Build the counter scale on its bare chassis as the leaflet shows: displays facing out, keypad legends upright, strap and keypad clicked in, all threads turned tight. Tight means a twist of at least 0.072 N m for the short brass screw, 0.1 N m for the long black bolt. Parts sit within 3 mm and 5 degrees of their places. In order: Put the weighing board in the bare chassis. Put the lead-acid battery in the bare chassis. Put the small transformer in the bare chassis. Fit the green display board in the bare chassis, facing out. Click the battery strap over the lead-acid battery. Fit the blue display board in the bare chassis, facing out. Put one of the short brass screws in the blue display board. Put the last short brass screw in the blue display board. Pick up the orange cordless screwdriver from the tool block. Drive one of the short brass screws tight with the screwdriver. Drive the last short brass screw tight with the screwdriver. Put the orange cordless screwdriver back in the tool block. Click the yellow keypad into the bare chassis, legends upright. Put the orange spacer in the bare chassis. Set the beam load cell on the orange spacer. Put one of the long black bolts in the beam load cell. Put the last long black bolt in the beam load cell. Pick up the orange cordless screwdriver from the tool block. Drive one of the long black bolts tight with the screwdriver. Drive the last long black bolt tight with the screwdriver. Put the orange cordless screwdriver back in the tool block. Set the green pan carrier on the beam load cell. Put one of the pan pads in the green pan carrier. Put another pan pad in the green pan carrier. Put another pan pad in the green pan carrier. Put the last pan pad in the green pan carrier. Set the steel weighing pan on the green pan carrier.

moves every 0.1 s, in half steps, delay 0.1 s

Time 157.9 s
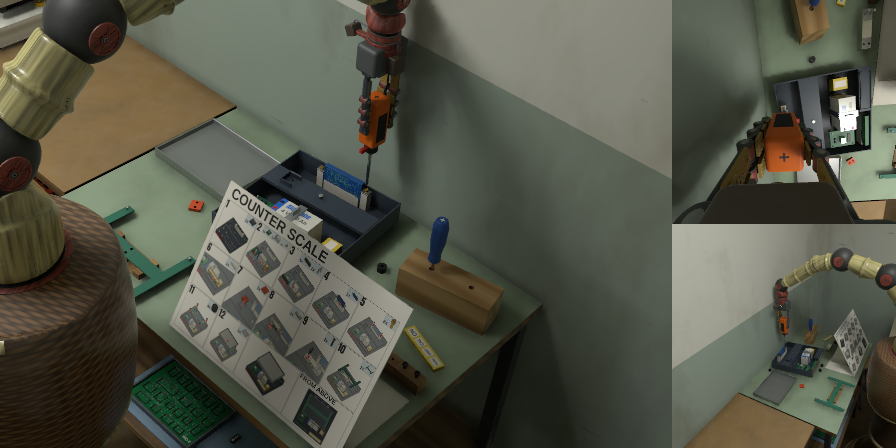C541 R539779651501600499430500429041e467663589

R499496498
R499494498
R499494498
hold
hold
hold
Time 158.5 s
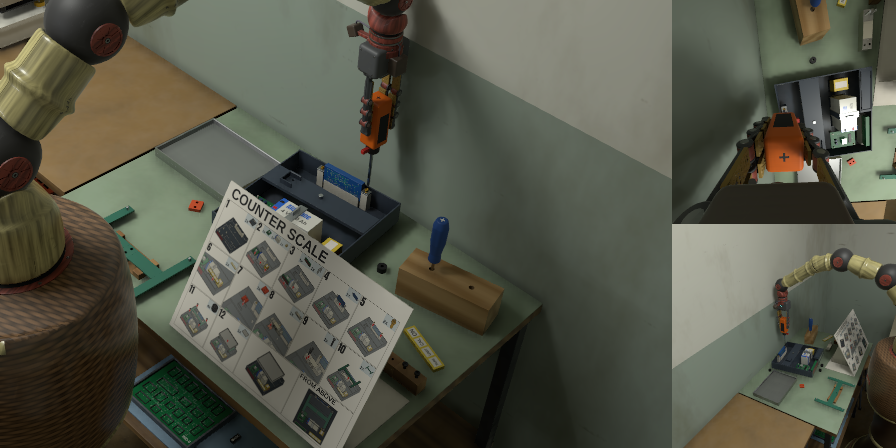C541 R540779651500600499430500429041e467663589

R496498498
R495504499502500499500
R495510499
R495510499
R496510498
R496506498
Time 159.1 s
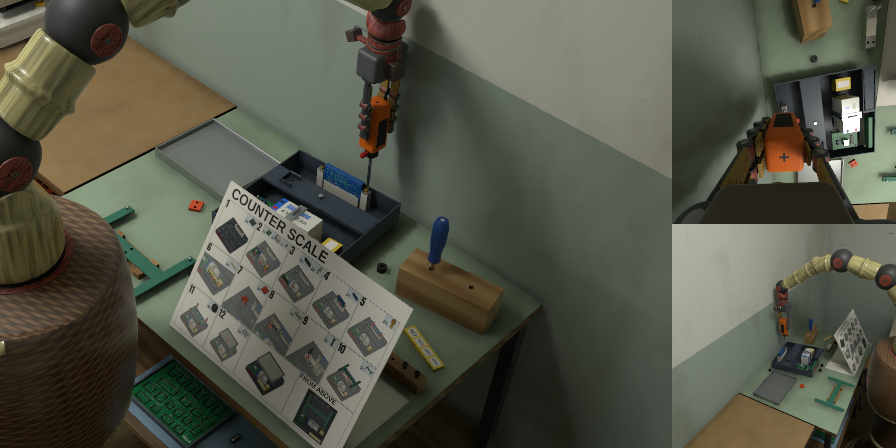C541 R540782651501600500430500429041e467664589

R497506499
hold
R497508499
hold
hold
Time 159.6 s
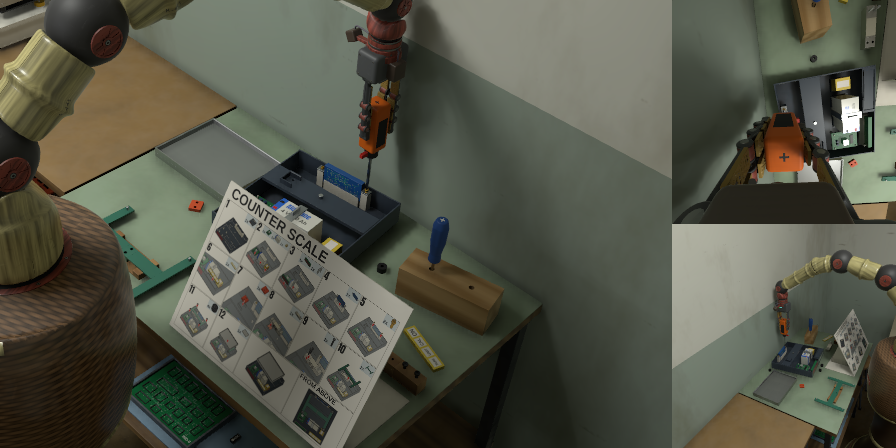C541 R540782651500600499430500429041e468665590

hold
hold
hold
R496508498
hold
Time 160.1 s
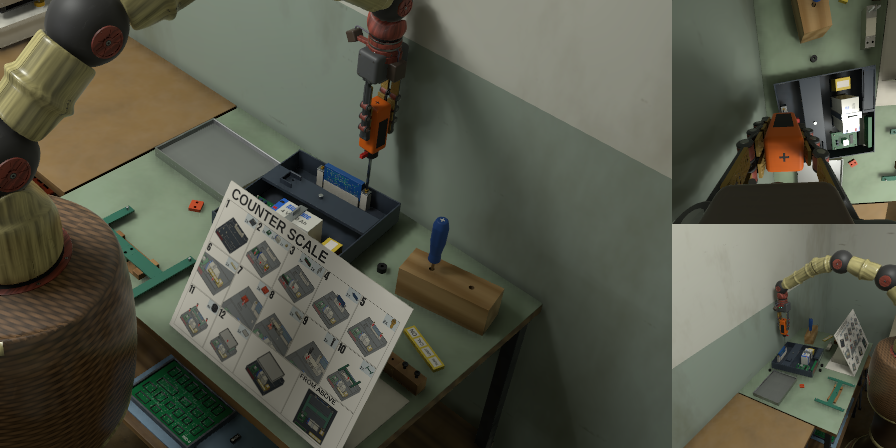C541 R540782651500600499430499429041e468666590

hold
R496508498
hold
hold
hold
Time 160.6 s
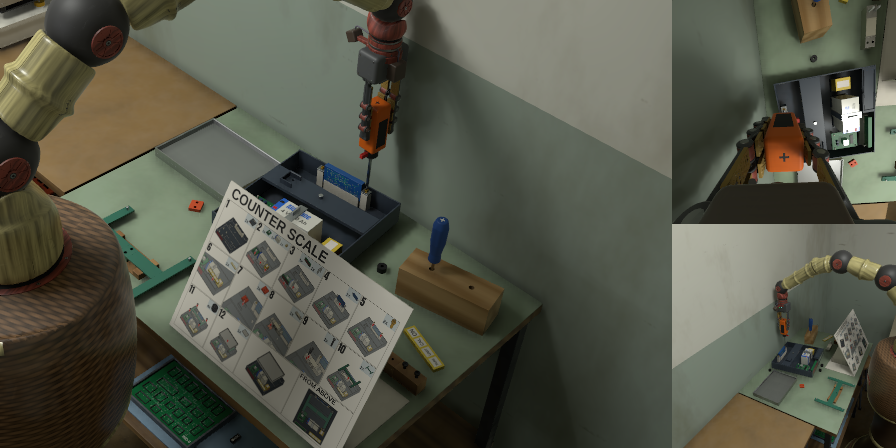C541 R540782651500600499430499429041e468666590

R496510498
hold
hold
hold
hold
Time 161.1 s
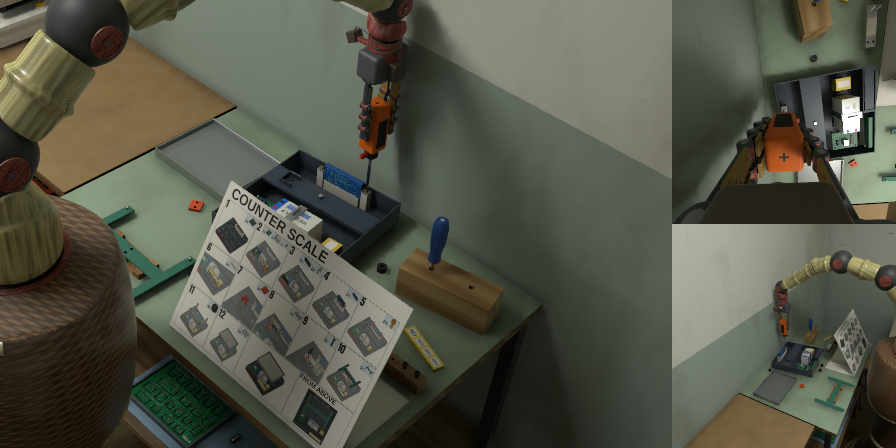C541 R540783651500600499430499429041e468666590

hold
hold
hold
hold
R496508498
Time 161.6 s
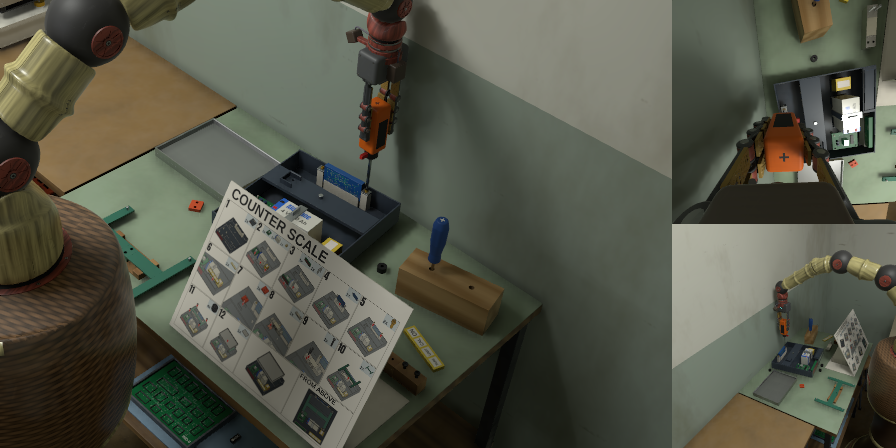C541 R540783651500600499430499429041e468666590

hold
hold
hold
hold
hold
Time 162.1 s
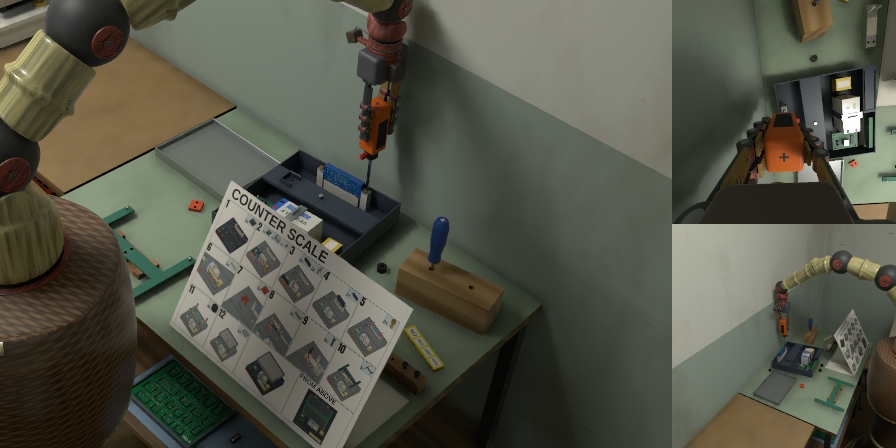C541 R540783651500600499430499429041e468666590

hold
hold
hold
hold
hold
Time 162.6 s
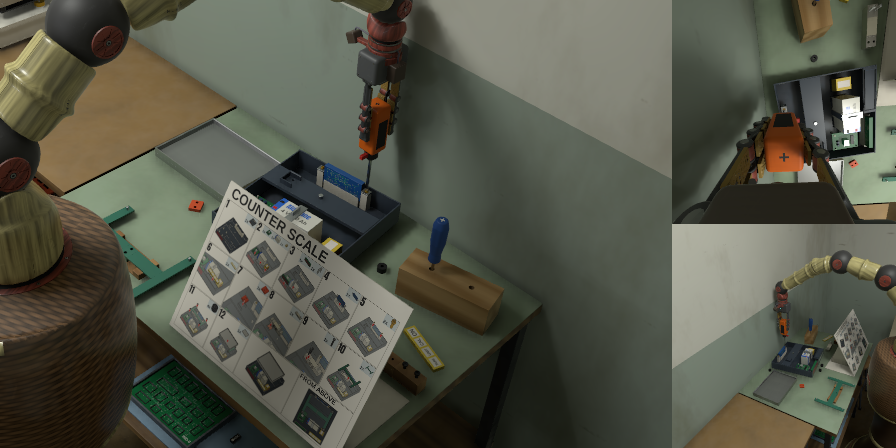C541 R540783651500600499430499429041e468666590

hold
hold
hold
hold
hold
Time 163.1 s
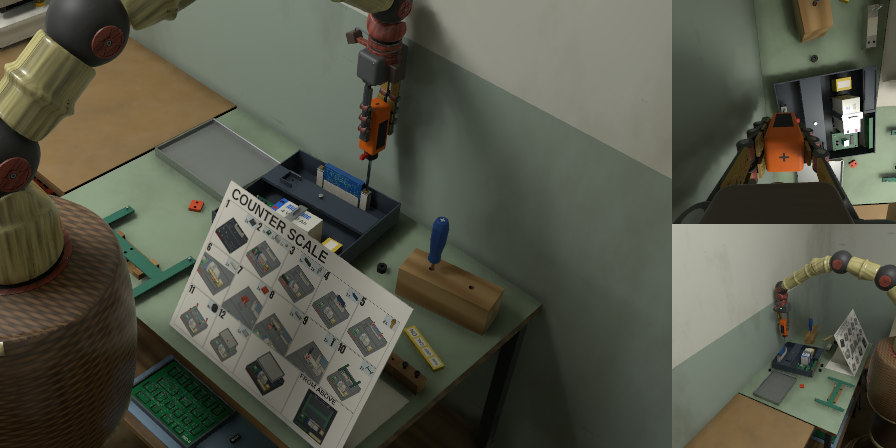C541 R540783651500600499430499429041e468666590

hold
hold
hold
hold
hold
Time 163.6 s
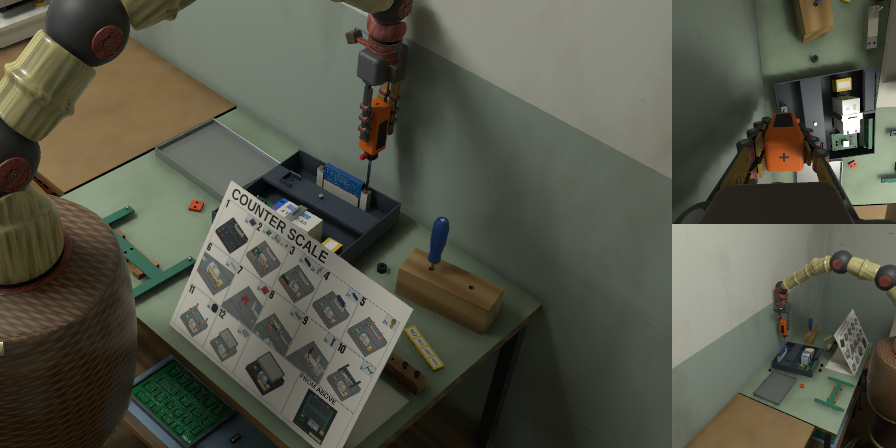C541 R540783651500600499431499428041e468666590

hold
hold
hold
R496500498
R496496498
R496492498502500499500
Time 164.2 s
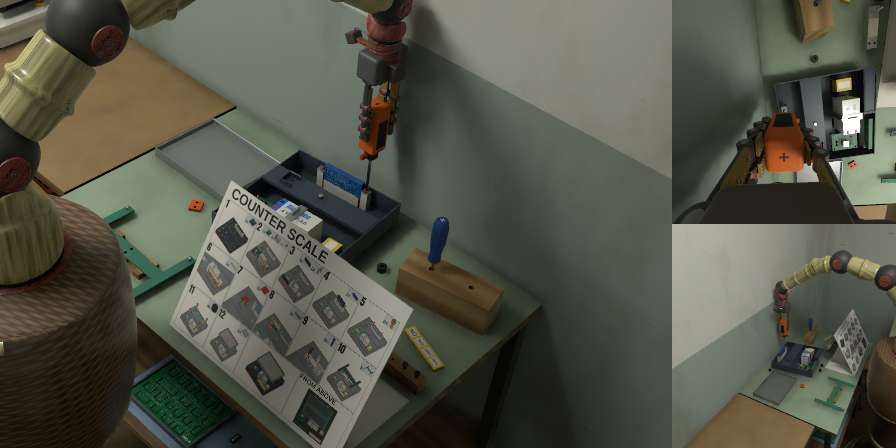C541 R540783651500600499431500428041e468666590

R496488498502496499500
R496476498502496499500
R498464497
R504458488
R509466473500498500500
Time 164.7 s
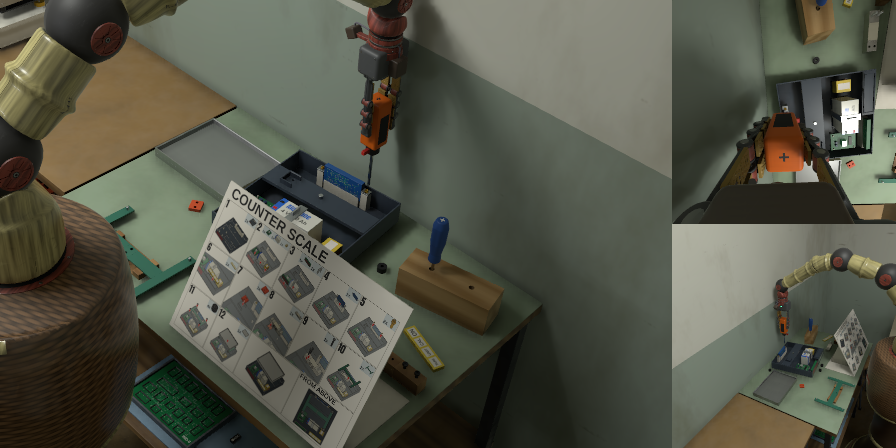C541 R540779651501600500432501426041e467663589

R527458456500496500500
R541444437500494500500
R553438418500494500500
R558440411500492500500
R563454403497492499500
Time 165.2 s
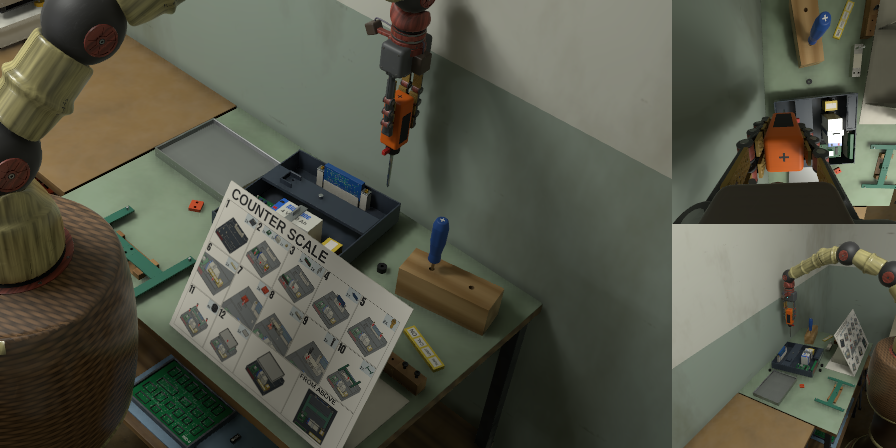C541 R551767636501600501436501424041e469657580

R565470399497492499500
R569482397499492498500
R569486397500492500500
R569494397500492500500
R567504398499492498500
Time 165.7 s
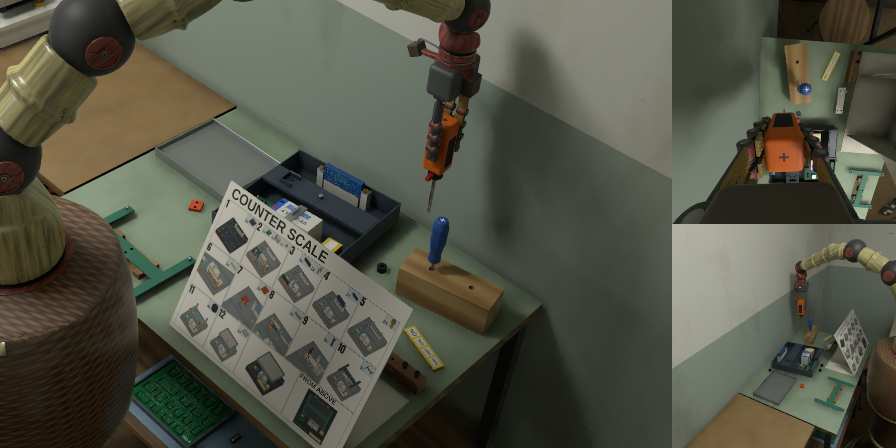C541 R569762609500600500442500419041e477656567

R564522400499492498500
R560536407499492498500
R553546421499492498500
R541548437499494498500
R523538460
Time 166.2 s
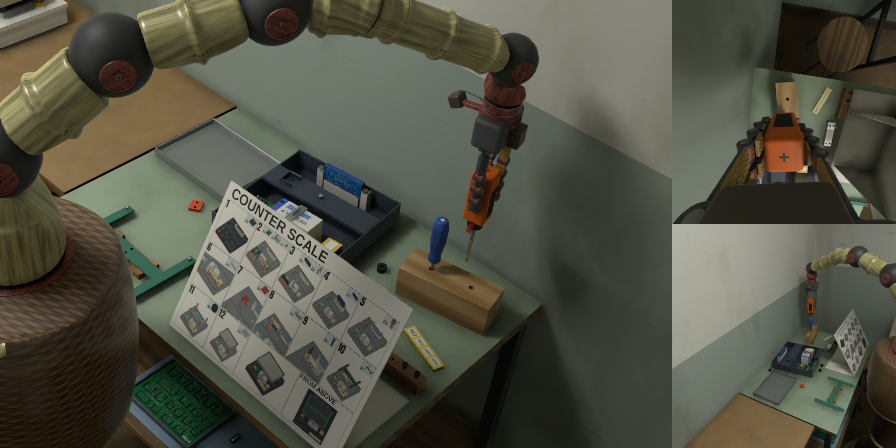C541 R586772586500600500448500415041e488666557

R509522480
R500504493
hold
hold
hold
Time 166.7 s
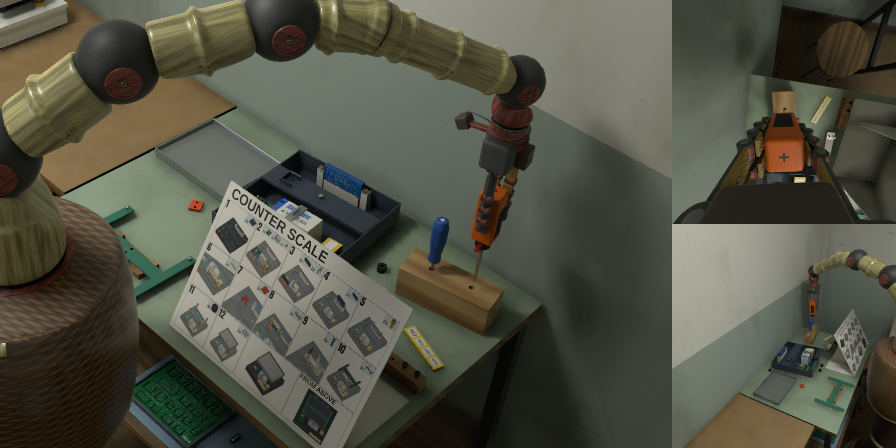C541 R588777582501600500448500414041e492671554

hold
hold
R495494499
R493492500
hold
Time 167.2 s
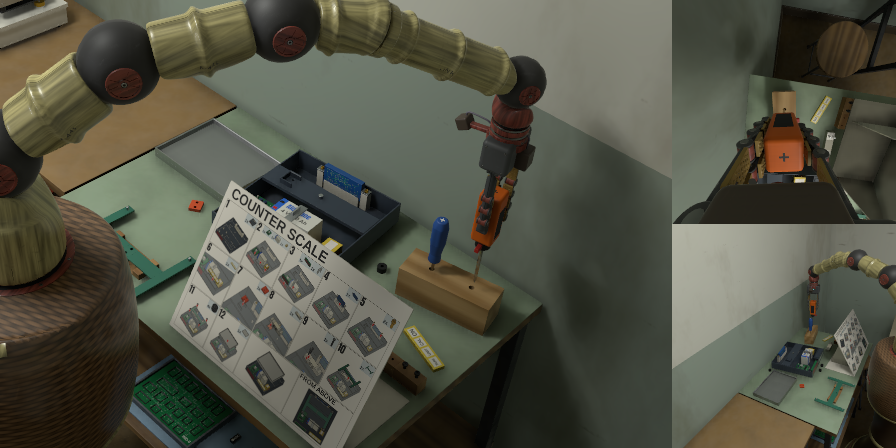C541 R589777582500600500448500415041e492671554

hold
hold
hold
R495498499
R495502499
R495508499
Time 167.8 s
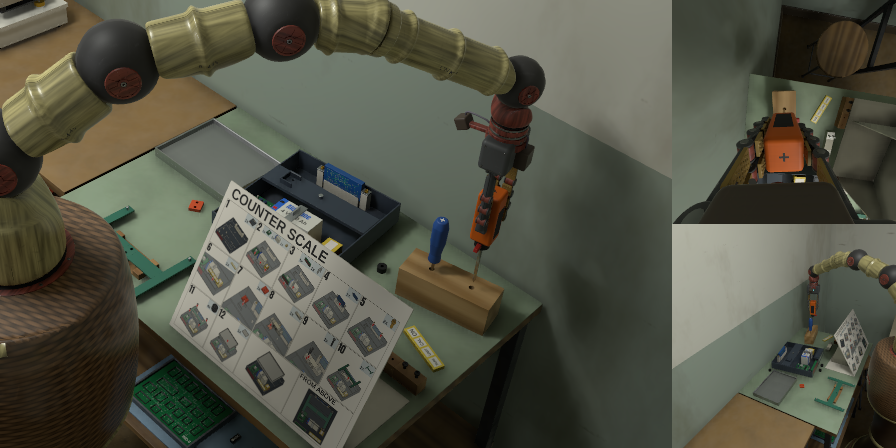C541 R588777582500600500448500414041e492671554

R495514499
R495522499
R496530498
R496540498
R497550499
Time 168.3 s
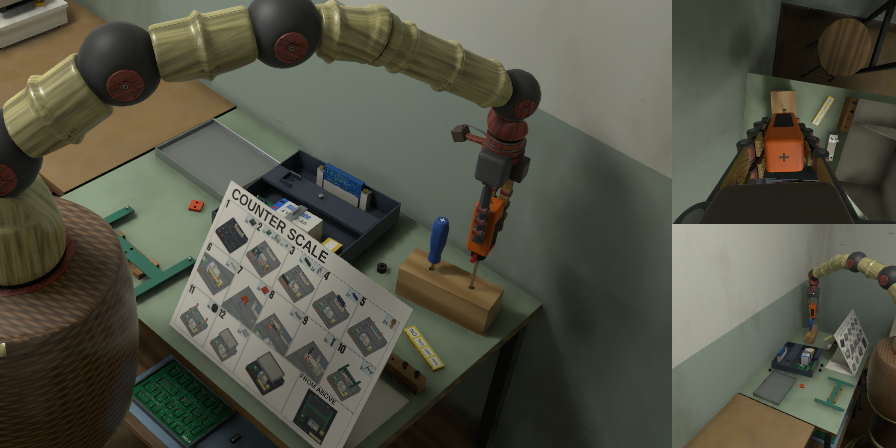C541 R588784582500600500448500414041e493674555

R497550499
R495542499
R496524498
R496510498
hold
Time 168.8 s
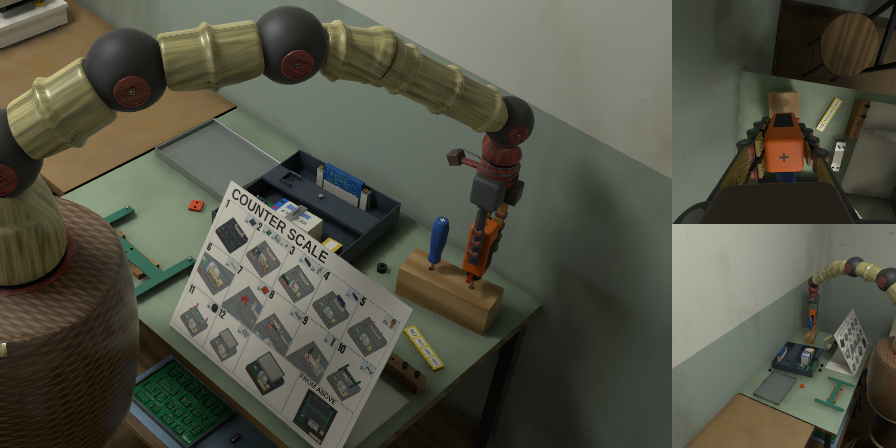C541 R588796582500600500448500414041e495681555

hold
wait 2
R497496499500498500515
hold
hold
R495496499
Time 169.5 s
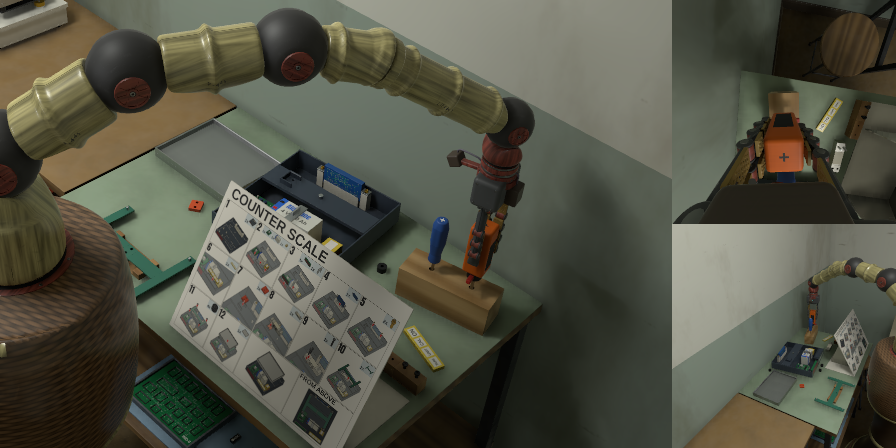C541 R588797582500600500449500414041e495682556

hold
hold
hold
hold
R496490498
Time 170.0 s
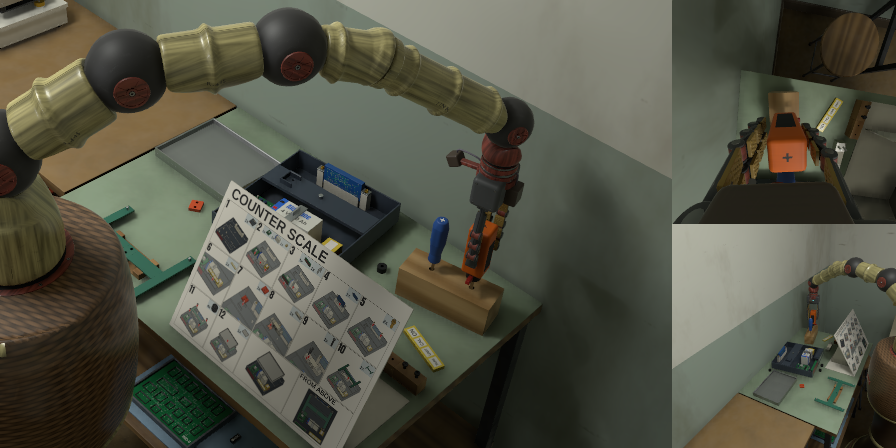C541 R588797582500600500449500414056e495682556

R496480498
R496464498
R496446498
R496428498
R493418497500502500500
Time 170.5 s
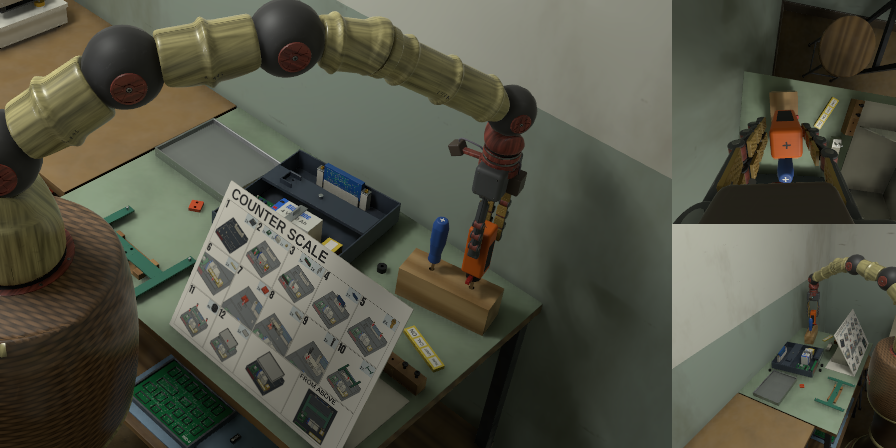C541 R588789582501600500449500414056e494678555

R488412491500506500480
R481414481500512500500
R470432467500518500500
R460466454500526500500
R454510448501530502500
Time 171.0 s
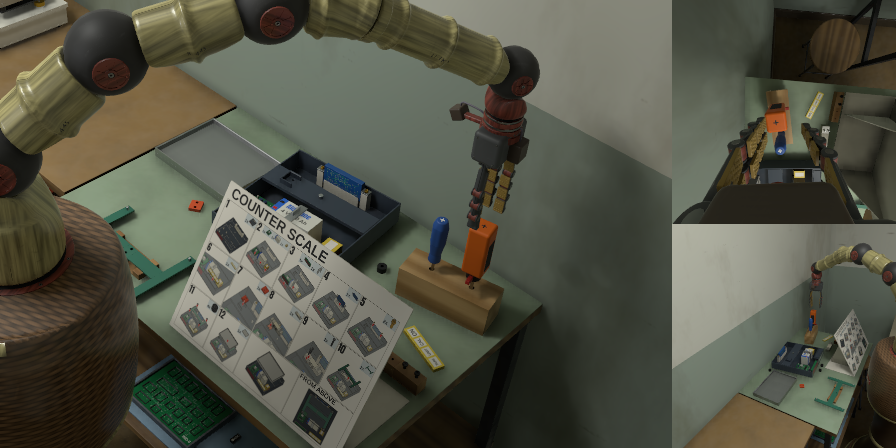C541 R584770577501600500440501420056e488663552

R454550448501532502500
R458582451501530502500
R461596456500528500500
R464602461498524501500
R469606465500520500500
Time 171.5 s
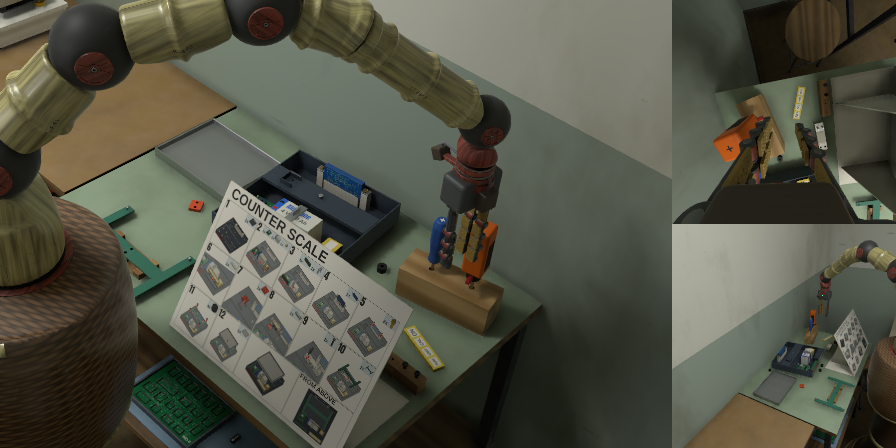C541 R574785565500600501422501437036e485660546

R473610472500516500500
R475612475500514500500
R480604479499512498500
R484594482499510498500
R488570488501506497500
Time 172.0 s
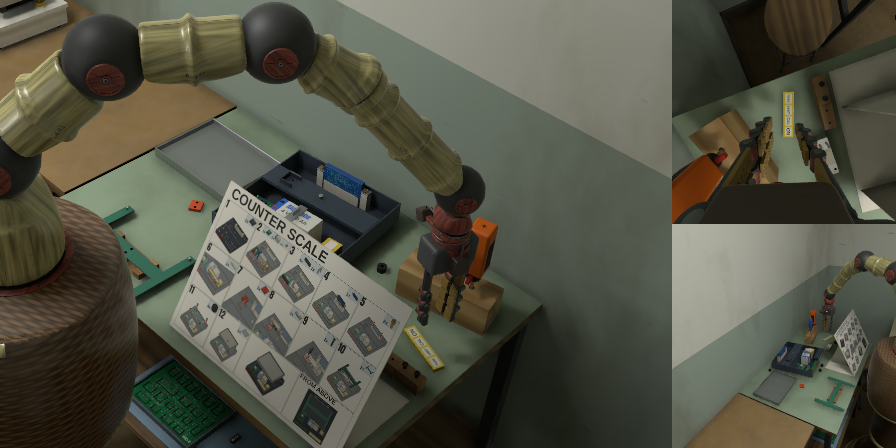C541 R567817558500600500413500450036e491674544

R493544492
R495520496
R495506499500502500500
hold
hold
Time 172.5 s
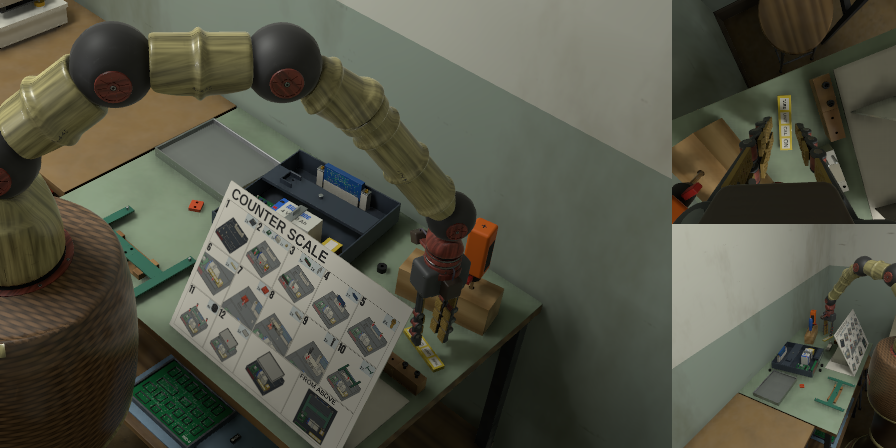C541 R566826557500600500412500453036e493681544

hold
R496504498
R496514498
R495524499
R495528499
R495524499
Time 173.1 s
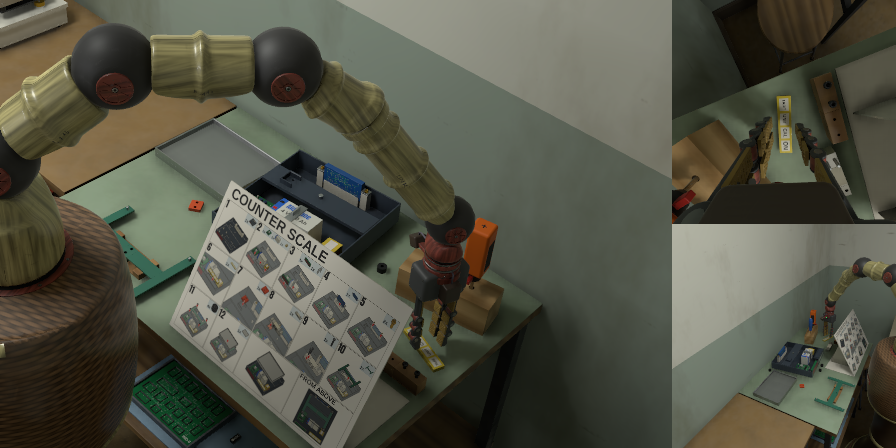C541 R566829557500600500412500453036e494683544

R497512499
R499502498
hold
hold
R497496499500500500479
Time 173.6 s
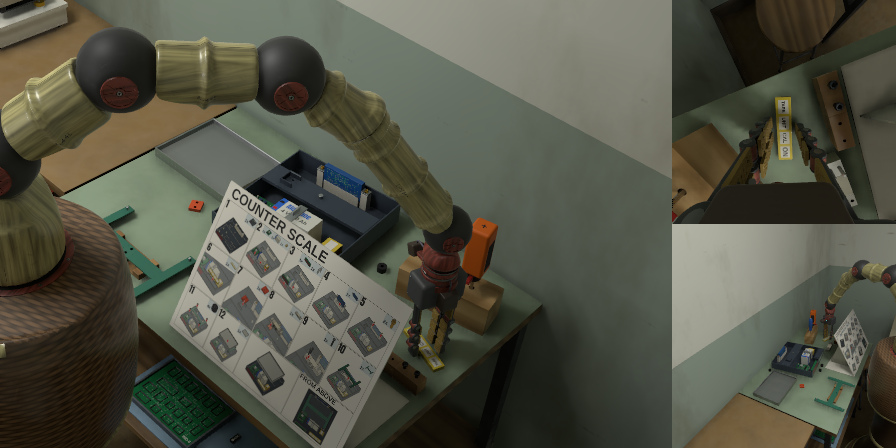C541 R566834556500600500412500453036e495686544

hold
hold
hold
hold
hold
hold
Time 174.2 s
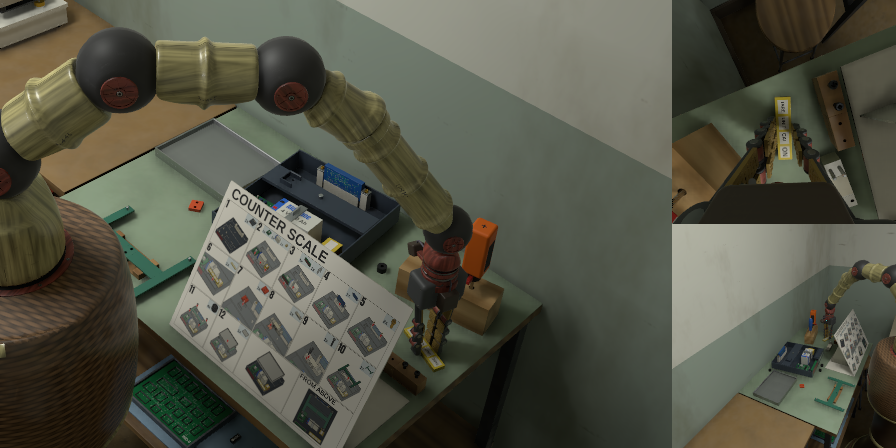C541 R566834557500600500412500453023e495686544

hold
hold
R497496499500500500490
hold
hold
hold
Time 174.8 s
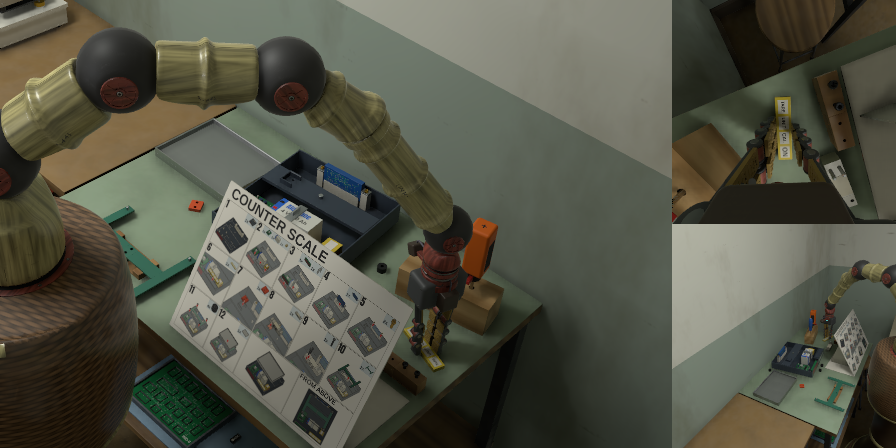C541 R566834557500600500412500453023e495687544

hold
hold
R496488500502496499500
R492478502500490500500
R484462508499478498500
R474452516499464498500
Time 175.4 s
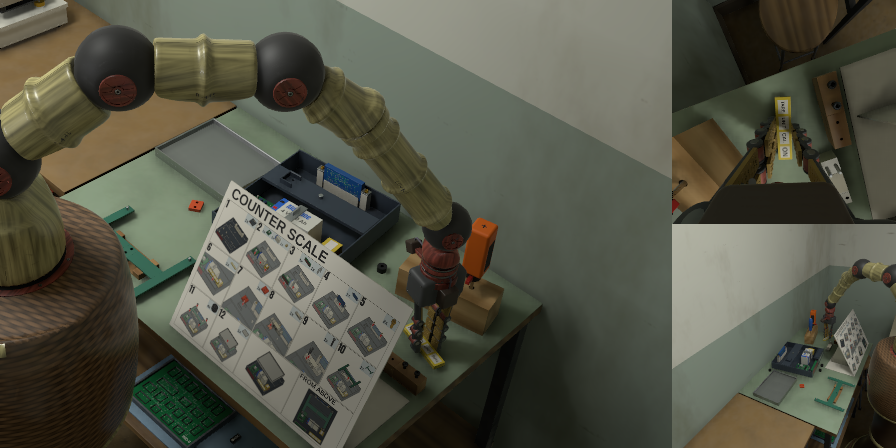C541 R565832557500600500413500450023e495685544

R464444522500446500500
R457444526499434503500
R455444530499428503500
R455446530498428501500
R454452528500428500500
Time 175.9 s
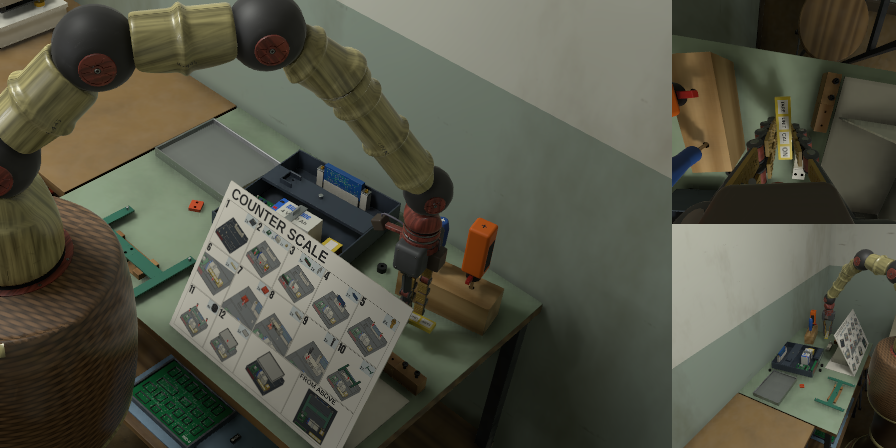C541 R556818564501600500453500411023e487671548

R454458528501426502500
R455468530499426503500
R456476532498428501500
R455482530500428500500
R454482528500426500500
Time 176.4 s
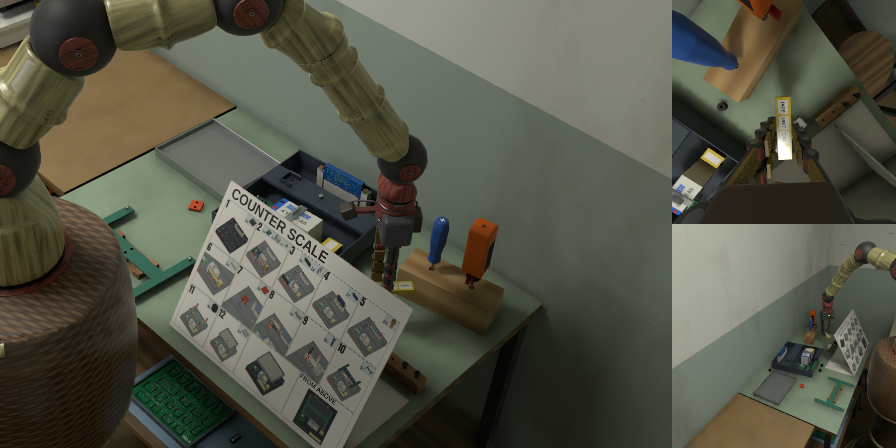C541 R545810571501600500511499401023e479660552

R454482528501426502500
R454484528501426502500
R455484530500428500500
R455484530500428500500
R453482531498426501500
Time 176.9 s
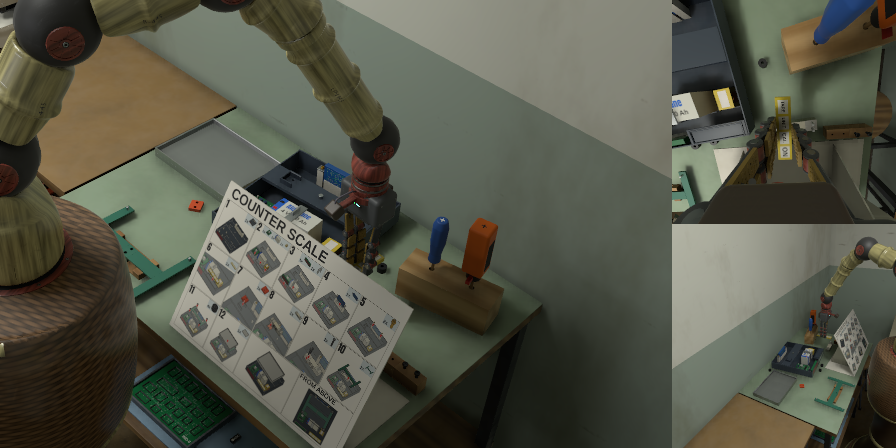C541 R533806580501600500575500434023e473654556

R455484530500426500500
R454486528500426500500
R454486528500428500500
R452494529498428501500
R455504530500426500500
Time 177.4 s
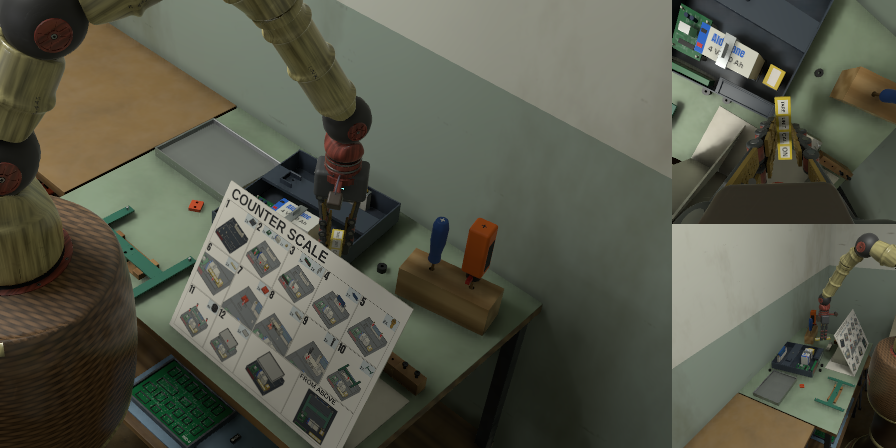C541 R521803588501600500600499495023e466649560

R455514530501426502500
R455518530501426502500
R455522530500428500500
R456524527500430500500
R462526523500440500500
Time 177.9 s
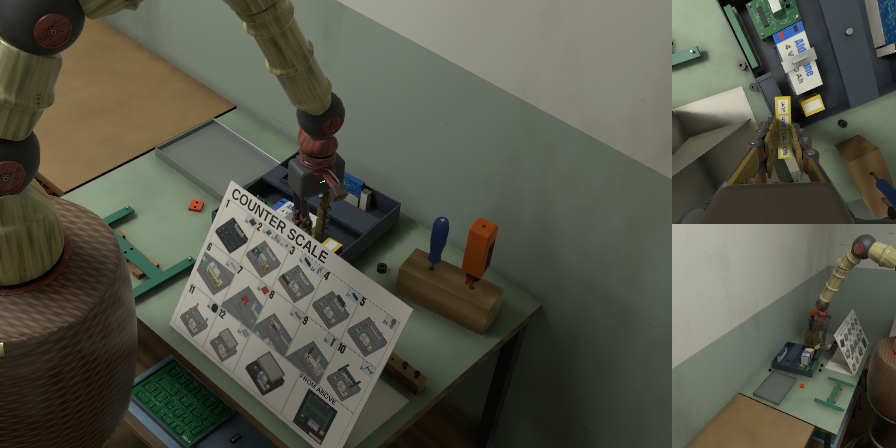C541 R511808595500600500585500553023e462650566

R469526519500452500500
R480522510502470499500
R489514505503486501500
R496506500
R497500499500498500500
